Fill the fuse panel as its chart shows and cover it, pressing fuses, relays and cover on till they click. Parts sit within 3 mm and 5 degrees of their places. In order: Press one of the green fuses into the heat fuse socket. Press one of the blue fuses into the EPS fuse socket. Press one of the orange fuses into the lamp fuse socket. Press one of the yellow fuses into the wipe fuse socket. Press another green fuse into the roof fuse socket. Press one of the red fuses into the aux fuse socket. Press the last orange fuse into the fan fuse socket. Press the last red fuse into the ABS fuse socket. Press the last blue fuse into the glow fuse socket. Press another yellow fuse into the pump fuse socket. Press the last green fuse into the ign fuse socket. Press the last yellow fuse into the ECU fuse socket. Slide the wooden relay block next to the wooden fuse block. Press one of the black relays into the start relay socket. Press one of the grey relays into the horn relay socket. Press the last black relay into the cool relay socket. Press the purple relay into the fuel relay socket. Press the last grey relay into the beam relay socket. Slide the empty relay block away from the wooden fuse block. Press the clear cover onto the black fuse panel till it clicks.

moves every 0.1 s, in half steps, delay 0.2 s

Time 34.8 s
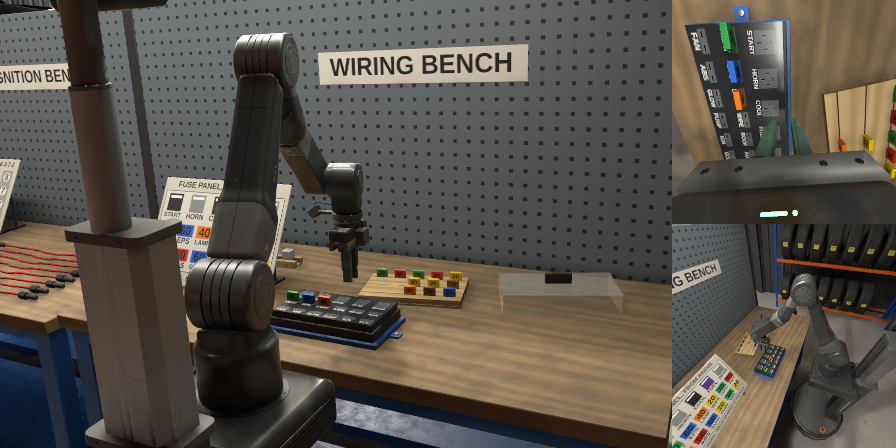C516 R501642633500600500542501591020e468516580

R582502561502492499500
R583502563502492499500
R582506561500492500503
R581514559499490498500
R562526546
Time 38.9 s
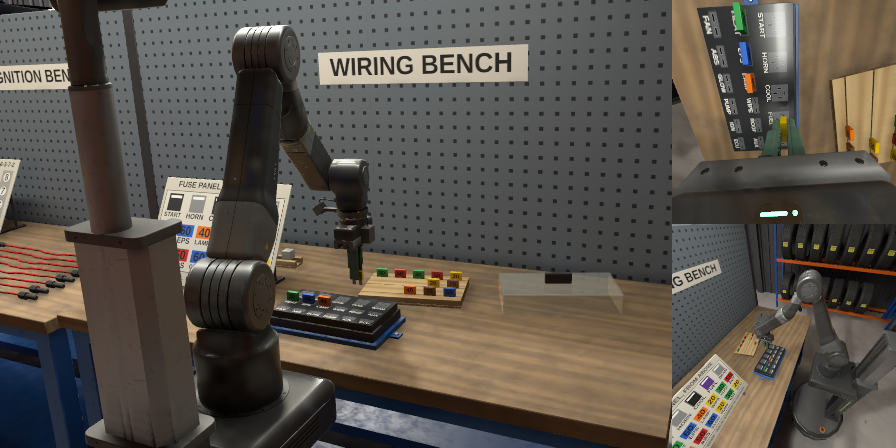C516 R500639623500600500545500589008e466511572

R488538486
R497532497
R499516498
hold
hold
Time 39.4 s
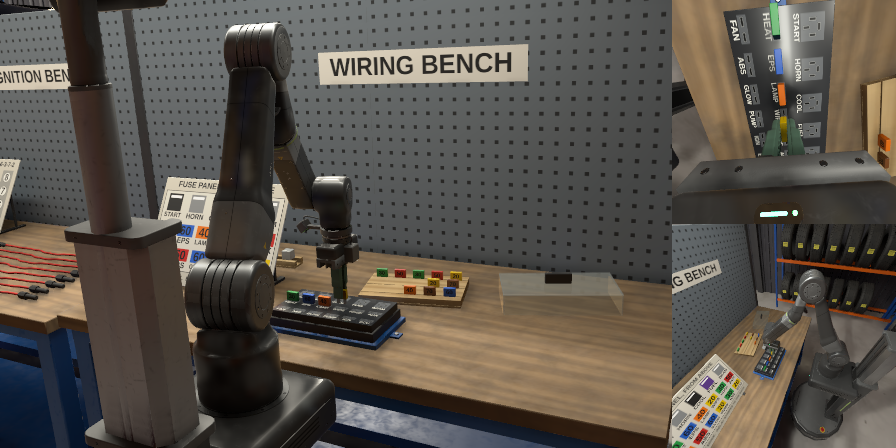C516 R493647615500600500548500588008e464511573

hold
R498502501
R496506502
R498508501
R499508498
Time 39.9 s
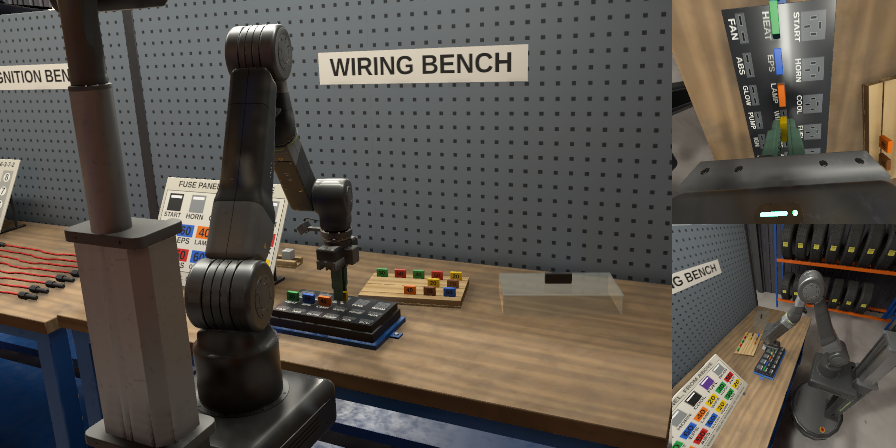C516 R493647615500600500548500588008e464511573

R499512498
R499516498
R499520498
R499520498
R499520498
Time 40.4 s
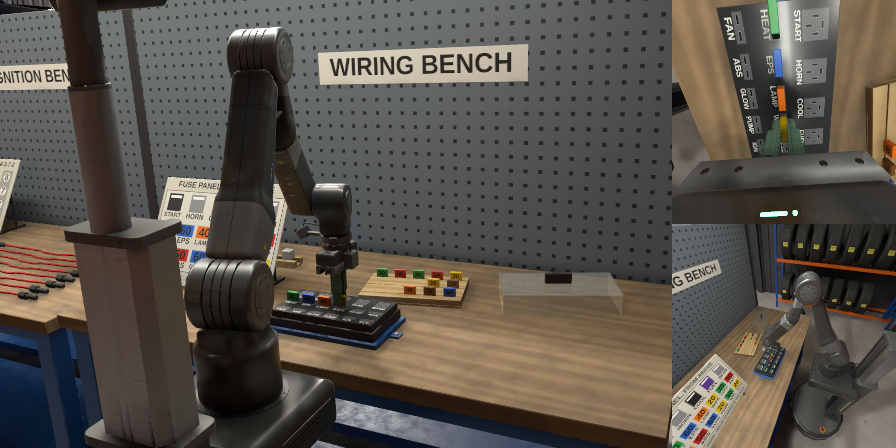C516 R492650615500600500548500588008e465512576

R501516497
R501506497
R501498497
R499496498
hold
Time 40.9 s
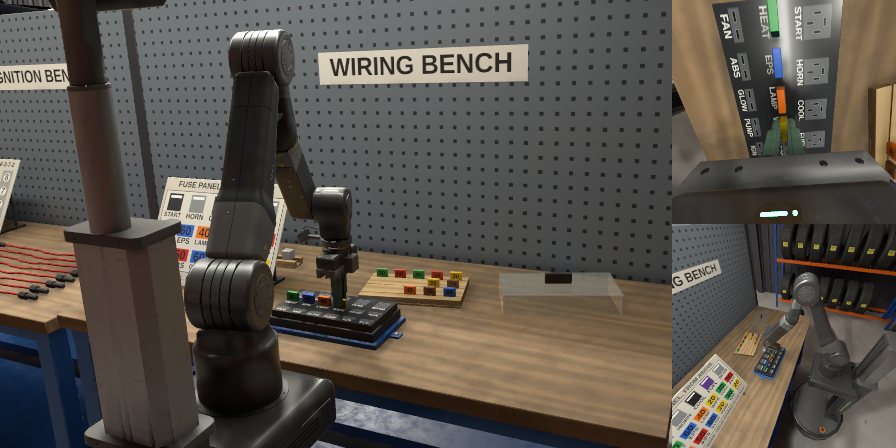C516 R492652615500600501548500588008e465513577

hold
R501496497500500500512
hold
hold
hold
